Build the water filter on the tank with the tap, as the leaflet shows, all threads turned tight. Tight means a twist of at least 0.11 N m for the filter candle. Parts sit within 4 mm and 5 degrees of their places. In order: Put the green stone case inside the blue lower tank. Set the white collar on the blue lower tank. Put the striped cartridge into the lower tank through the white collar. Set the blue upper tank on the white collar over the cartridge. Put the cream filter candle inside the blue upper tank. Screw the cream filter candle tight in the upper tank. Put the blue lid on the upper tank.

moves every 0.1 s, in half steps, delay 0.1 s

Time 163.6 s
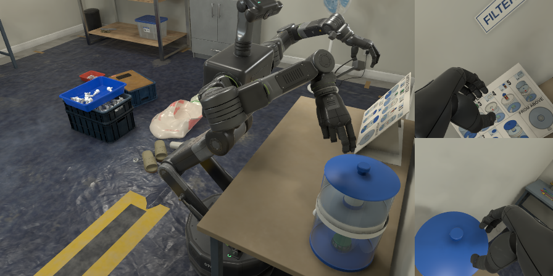C534 R592632438531595492495493400050t515514624i524579626m506579625r490540566l478539559e511602431 L669641587529594481420535550037t515479624i521427625m504426625r488427622l472424609e604634674

R455488520502500501500e460480511
R474492510
R489496504
hold
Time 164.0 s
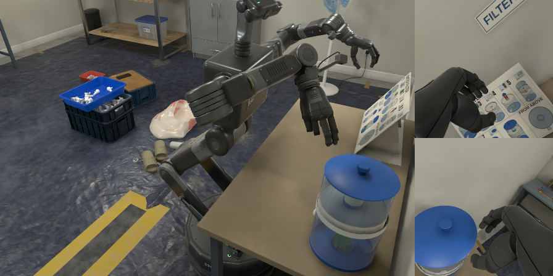C534 R584630442531595493495494400050t515514624i524579626m506579625r490540566l478539559e502598433 L669641587529594481420535550037t515479624i521427625m504426625r488427622l472424609e604634674

hold
R499500497
hold
hold
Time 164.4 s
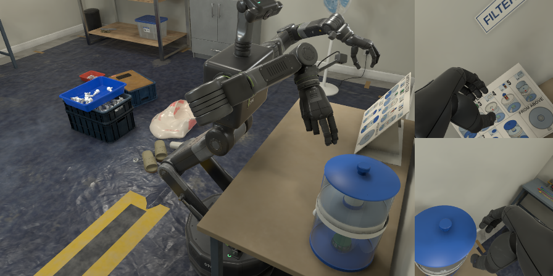C534 R584630442531595493495494400050t515514624i524579626m506579625r490540566l478539559e502598433 L669641587529594481420535550037t515479624i521427625m504426625r488427622l472424609e604634674

hold
hold
hold
hold
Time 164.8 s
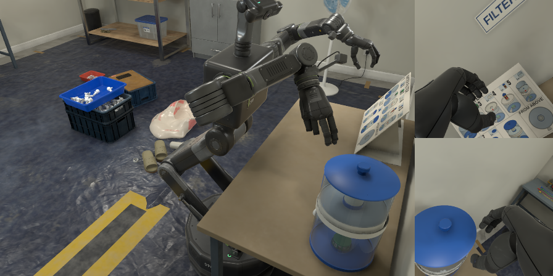C534 R584630442531595493495494400050t515514624i524579626m506579625r490540566l478539559e502598433 L669641587529594481420535550037t515479624i521427625m504426625r488427622l472424609e604634674

done
